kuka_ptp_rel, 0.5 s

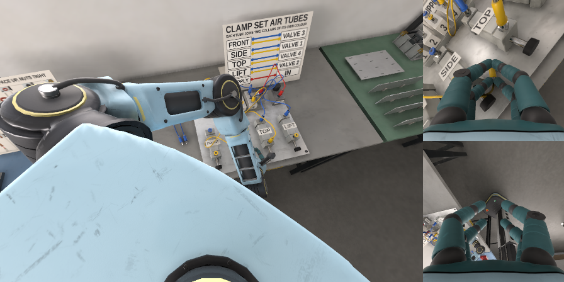R joints 101 75 -95 66 -83 101 -43, 444 -546 354, -8 12 -99, -83 -56 0, 25, tips 19 -20 131, 19 21 131, -19 20 131, -19 -21 131. L joints 66 -11 -139 84 -150 87 30, 391 12 40, 72 23 -65, -2 -93 -36, 0, tips 19 3 132, 19 -8 133, -19 -8 133, -19 8 133. Torso joints 879. Base. Head 35 67. Camera 101 31 715, 32 23 -92, 58 -81 0

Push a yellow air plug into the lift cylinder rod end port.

R: GRIP(24.6)
L: PTP_REL {A1 3.32, A2 0.09, A3 2.63, A4 3.66, A5 2.01, A6 2.12, A7 -1.21}
